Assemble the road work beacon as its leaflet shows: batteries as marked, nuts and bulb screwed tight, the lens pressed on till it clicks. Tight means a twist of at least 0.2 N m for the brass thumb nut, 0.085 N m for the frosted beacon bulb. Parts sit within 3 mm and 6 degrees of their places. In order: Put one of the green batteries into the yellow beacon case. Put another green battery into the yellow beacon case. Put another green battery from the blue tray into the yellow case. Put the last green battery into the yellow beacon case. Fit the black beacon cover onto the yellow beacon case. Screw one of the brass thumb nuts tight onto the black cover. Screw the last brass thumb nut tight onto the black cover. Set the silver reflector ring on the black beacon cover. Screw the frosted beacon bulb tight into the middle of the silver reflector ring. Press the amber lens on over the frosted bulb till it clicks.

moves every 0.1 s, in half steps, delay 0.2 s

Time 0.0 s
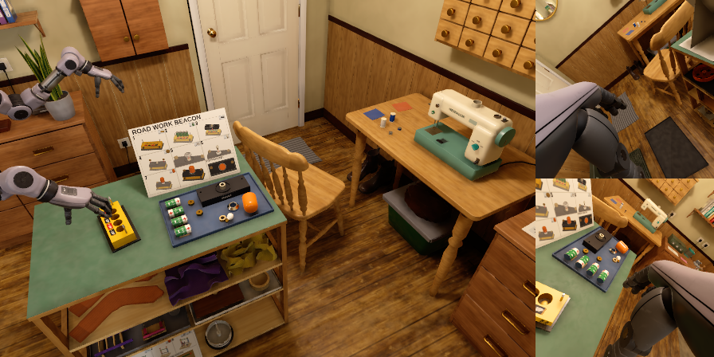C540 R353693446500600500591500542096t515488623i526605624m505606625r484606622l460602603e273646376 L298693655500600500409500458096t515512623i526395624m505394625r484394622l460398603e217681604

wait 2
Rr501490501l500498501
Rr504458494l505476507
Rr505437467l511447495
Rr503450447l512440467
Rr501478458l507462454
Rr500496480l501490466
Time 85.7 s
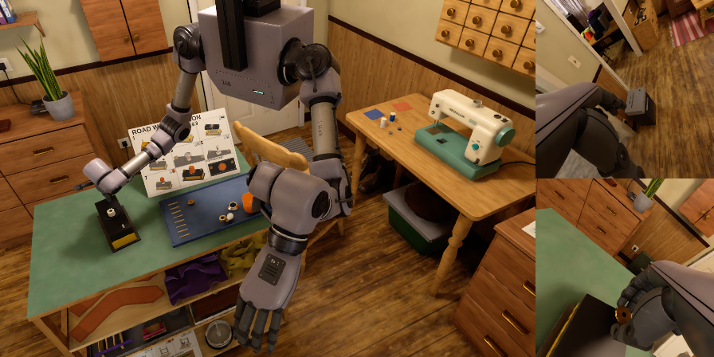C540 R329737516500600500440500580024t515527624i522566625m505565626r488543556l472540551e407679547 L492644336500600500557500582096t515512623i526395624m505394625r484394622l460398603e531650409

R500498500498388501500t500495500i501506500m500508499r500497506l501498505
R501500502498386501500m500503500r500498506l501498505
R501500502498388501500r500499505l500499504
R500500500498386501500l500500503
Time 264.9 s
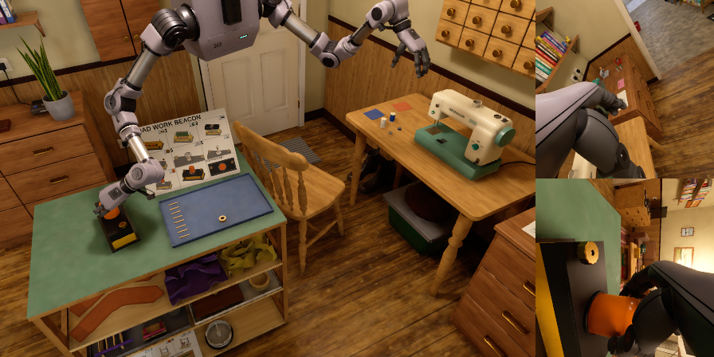C540 R340731493440568542442499419055t512511624i524582626m505582626r488543556l472540551e352660560 L623644573500600500436500577096t515512623i526395624m505394625r484394622l460398603e563650630

R500450500t502495500r500498504l500499503
R499440498t503494500i501506500m500506500r500497506l500499504
R498442501502500499500t502498500i500504500m500503500r500497507l500499504
R500444500t501497500i501506500m500505500r500499506l500499504
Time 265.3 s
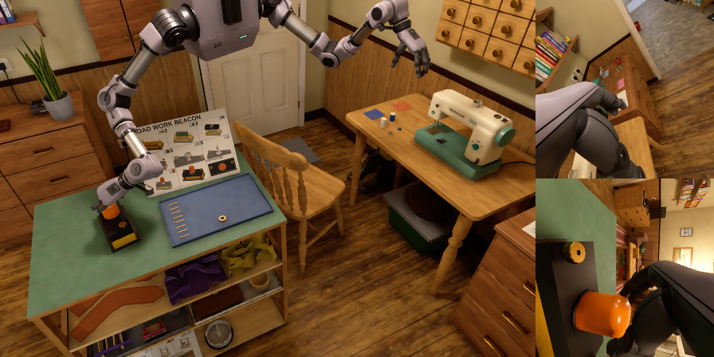C540 R339723493440568542442499419065t513507624i524586626m505587626r488541560l472539554e346652557 L623644573500600500436500577096t515512623i526395624m505394625r484394622l460398603e563650630

R499448498t501498500l500499504
R499452498t501495500i501506499m500506499l500499503
R500458500t501495500l500499502
R502472499i500502500r500500501
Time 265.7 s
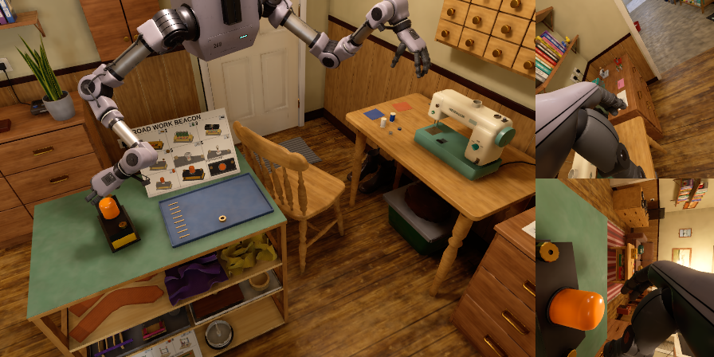C540 R339712493440568542442499418074t515504624i525593626m505592626r489540565l473538558e338635548 L623644573500600500436500577096t515512623i526395624m505394625r484394622l460398603e563650630

R502490499m500500501
Rt500499500i500499500m500499500
hold
hold
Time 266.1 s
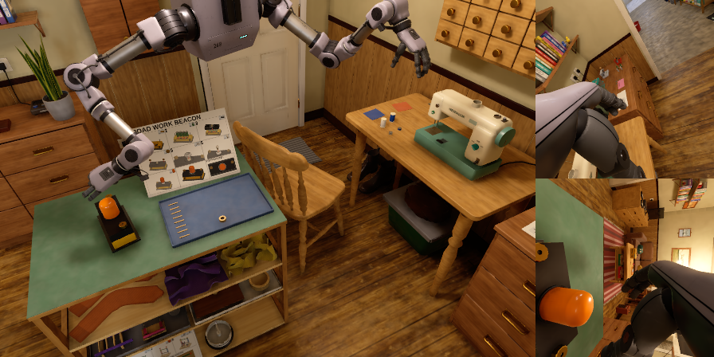C540 R340708494440568542442499419080t515500624i525595626m505595625r489540566l473537559e336625540 L623644573500600500436500577096t515512623i526395624m505394625r484394622l460398603e563650630

hold
hold
hold
hold
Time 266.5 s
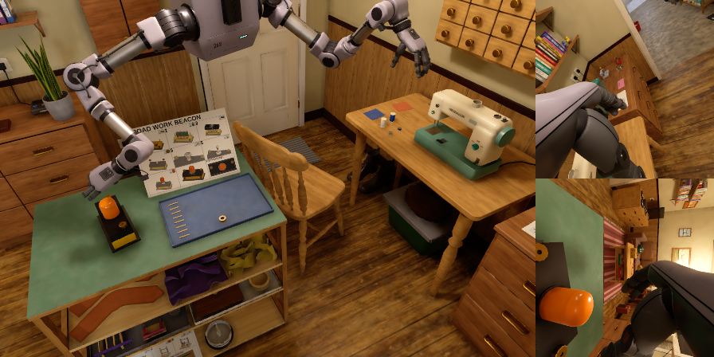C540 R340708493440568542442499419080t515499624i525594625m505594625r489540566l473537559e336625540 L623644573500600500436500577096t515512623i526395624m505394625r484394622l460398603e563650630

hold
hold
hold
hold
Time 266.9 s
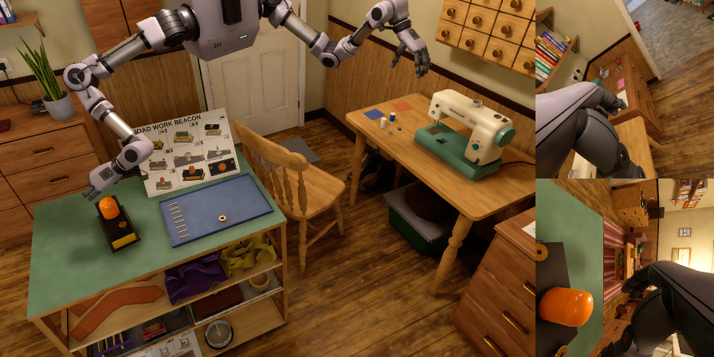C540 R340708493440568542442499419080t515499624i525594625m505594625r489540566l473537559e336625540 L623644573500600500436500577096t515512623i526395624m505394625r484394622l460398603e563650630

done
